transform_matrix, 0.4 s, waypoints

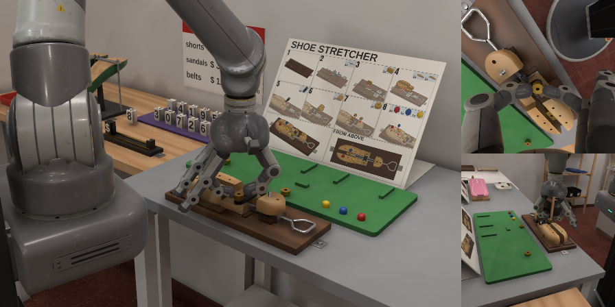R 408 33 54, 0 0 -100, -92 40 0, 15, tips 0 -21 157, 30 110 169, 0 17 159, -30 114 166. Camera -159 -745 547, 53 75 -39, 82 -57 1
matrix: -0.396 -0.918 -0.003 0.408 -0.918 0.396 -0.001 0.033 0.002 0.002 -1.000 0.054; gripper: 0.015; thumb: 0.000 -0.021 0.157; index: 0.030 0.110 0.169; middle: 0.000 0.017 0.159; ring: -0.030 0.114 0.166

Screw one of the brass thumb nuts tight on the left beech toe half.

matrix: 0.341 -0.940 -0.001 0.407 -0.940 -0.341 -0.003 0.032 0.003 0.002 -1.000 0.052; gripper: 0.018; thumb: 0.000 -0.023 0.157; index: 0.030 0.115 0.165; middle: 0.000 0.019 0.159; ring: -0.030 0.116 0.164
